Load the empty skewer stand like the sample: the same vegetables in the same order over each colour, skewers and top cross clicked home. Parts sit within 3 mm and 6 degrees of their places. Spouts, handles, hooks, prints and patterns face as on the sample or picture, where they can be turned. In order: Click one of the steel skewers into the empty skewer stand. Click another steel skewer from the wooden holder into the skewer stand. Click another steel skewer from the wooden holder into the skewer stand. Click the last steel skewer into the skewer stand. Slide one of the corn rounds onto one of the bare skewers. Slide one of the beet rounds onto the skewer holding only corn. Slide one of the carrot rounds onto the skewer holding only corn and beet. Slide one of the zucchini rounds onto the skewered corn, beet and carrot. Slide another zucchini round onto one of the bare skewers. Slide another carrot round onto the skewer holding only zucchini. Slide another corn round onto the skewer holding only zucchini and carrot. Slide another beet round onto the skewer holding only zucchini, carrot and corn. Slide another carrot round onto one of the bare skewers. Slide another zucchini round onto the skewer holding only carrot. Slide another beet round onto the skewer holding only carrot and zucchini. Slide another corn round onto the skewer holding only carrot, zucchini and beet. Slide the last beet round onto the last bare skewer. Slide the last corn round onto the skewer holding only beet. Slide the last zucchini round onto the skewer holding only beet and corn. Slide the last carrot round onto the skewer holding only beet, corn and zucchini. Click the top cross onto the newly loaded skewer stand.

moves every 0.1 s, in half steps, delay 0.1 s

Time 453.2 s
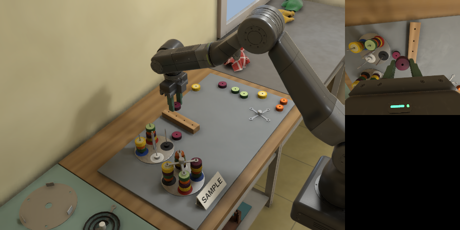C539 R482710516500600500560500580038e545608463

R416498431
R418500431
R421504435
R432508444
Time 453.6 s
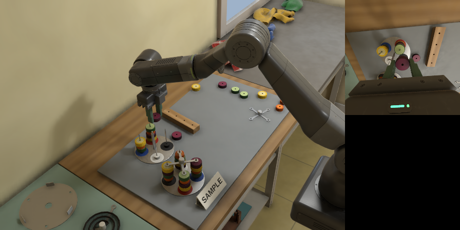C539 R463710500500600500561500580038e536614455

R446512454
R467512471
R486512486
R497508497
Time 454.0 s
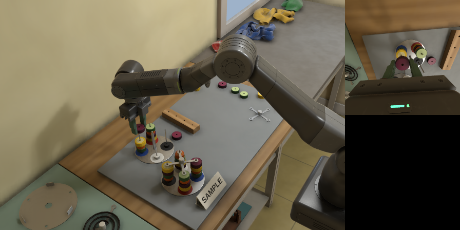C539 R451712490500600500560500580038e528621451

hold
hold
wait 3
R504498502
hold
